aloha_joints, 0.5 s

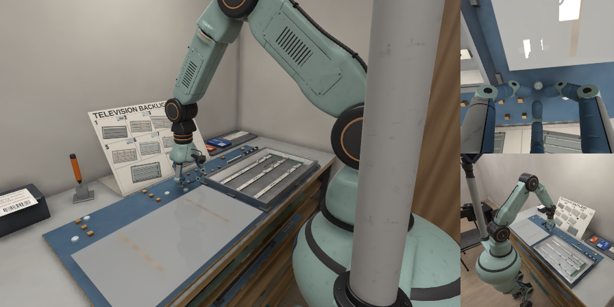R joints -3 36 105 -1 32 -50, 478 27 41, 1 0 -100, 58 81 0, 21, tips 0 -19 133, 16 9 133, -16 9 133. Torso joints 287. Base. Camera -83 498 440, 58 -73 -37, -78 -62 1
[-0.056, 0.621, 1.828, -0.021, 0.563, -0.879, 0.15, 0.000, -0.019, 0.133, 0.016, 0.009, 0.133, -0.016, 0.009, 0.133, 0.287, 0.000, 0.000, 0.000]

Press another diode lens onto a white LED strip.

[-0.056, 0.647, 1.820, -0.008, 0.546, -0.893, 0.15, 0.000, -0.019, 0.132, 0.016, 0.009, 0.132, -0.016, 0.008, 0.132, 0.287, 0.000, 0.000, 0.000]
